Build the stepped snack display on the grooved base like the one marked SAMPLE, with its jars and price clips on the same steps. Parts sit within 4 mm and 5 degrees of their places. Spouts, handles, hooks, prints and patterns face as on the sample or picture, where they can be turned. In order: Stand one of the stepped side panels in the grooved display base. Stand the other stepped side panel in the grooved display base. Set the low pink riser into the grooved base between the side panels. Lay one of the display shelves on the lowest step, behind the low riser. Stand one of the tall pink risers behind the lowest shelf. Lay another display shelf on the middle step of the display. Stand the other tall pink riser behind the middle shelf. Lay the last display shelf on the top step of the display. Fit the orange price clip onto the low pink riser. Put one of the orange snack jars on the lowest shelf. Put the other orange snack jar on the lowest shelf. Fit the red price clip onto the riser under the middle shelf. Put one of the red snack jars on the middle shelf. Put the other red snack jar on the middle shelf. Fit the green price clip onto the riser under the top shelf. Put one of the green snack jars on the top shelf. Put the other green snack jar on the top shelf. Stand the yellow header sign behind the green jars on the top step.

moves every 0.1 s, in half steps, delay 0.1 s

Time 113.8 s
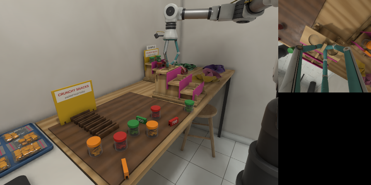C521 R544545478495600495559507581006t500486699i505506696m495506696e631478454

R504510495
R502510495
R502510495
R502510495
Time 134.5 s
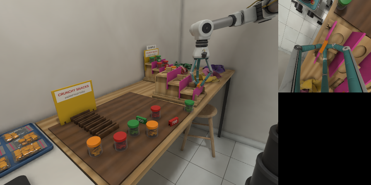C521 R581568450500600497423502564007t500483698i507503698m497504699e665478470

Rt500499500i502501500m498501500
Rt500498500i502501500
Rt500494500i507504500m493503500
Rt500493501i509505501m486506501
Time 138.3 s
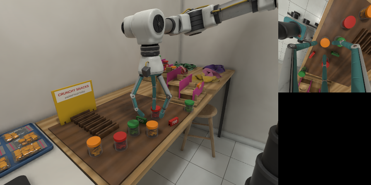C521 R509566369501600500427501568061t500463700i532518699m468518700e565489438

hold
hold
hold
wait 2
R501500498
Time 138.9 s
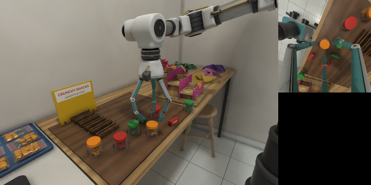C521 R509568369500600500426500568061t500463700i532518699m468518700e564490438

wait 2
R499514497
R499528497500502500500
R499538497
R499540497t500503500i498499500m503499500
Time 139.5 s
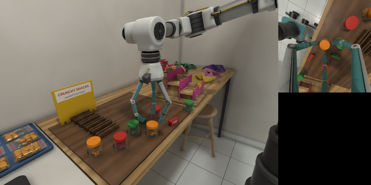C521 R509571369500600500427500568061t500463700i532518699m468518700e565491437

R499538497t500505500i496498500m505498500
R502534496t500505500m505498500
R502522496t500505500i496498500m504497500
Rt500504500i496498500m504497500
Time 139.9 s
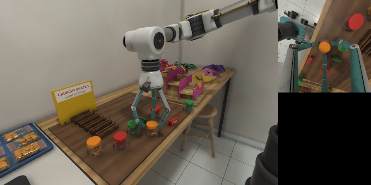C521 R509577369500600500427500568052t500468700i529517699m472516700e565494437

Rt500501500i500500501m501499500
Rt500505499i495497499m506496499
Rt500503500i498499500m502499500
Rt500505500i496497500m504498500
Rt500503499i496497499m505497499
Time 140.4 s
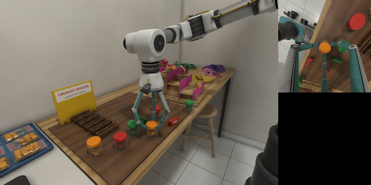C521 R509578369500600500427500568043t500473699i525515699m476514700e565495436

Rt500509497i488493496m513492496
Rt500515495i480489493m520488493
Rt500516495i480488493m521488492
Rt500515496
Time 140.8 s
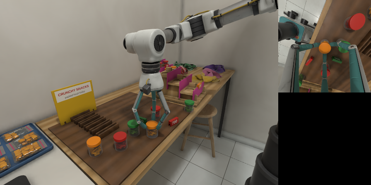C521 R509578369500600500427500568039t500475698i523514699m478513699e565495436

hold
Ri480488494m520487493
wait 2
R503476503
R510452513
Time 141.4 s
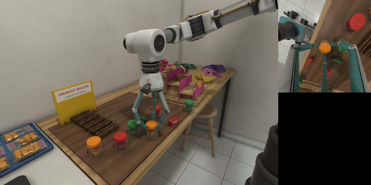C521 R509578369500600500427500568039t500475698i523514699m479513699e565495436

R529434539500498500500
R551430567
R568436594500496500500
R577442607500496500500
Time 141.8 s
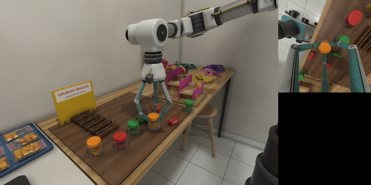C521 R512570374500600500427500568039t500475698i523514699m479513699e569490442

R582446611501496498500
R586448612501494498500
R586448612
R586450612501494498500
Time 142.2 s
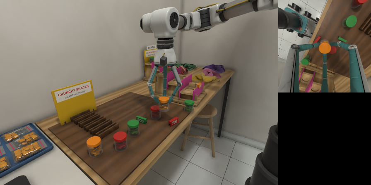C521 R525561392499600500425500566039t500475698i523514699m479513699e585484457

R585450610
R585450610501496498500
R587450609501496498500
R587448611501496498500
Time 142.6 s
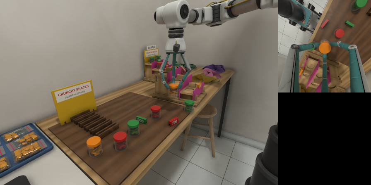C521 R538553410499600500423500564039t500475698i523514699m479513699e605479469

R589450610501496498500
R589452610501496498500
R589456610501494498500i479489493m519486493
R591460610
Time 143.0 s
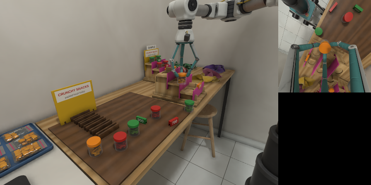C521 R552545428500600500422500562039t500475698i523514699m479513699e628474474

R593472611501496498500
R594486609501496498500
R588508602501496498500
R579532592501496498500
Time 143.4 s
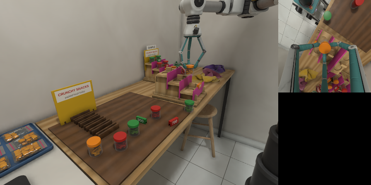C521 R567541447500600500420500560039t500475698i523514699m478512699e651471473

R563560574
R548580554i481488494m521488493
R529586533502498501500
R517576516e521510492
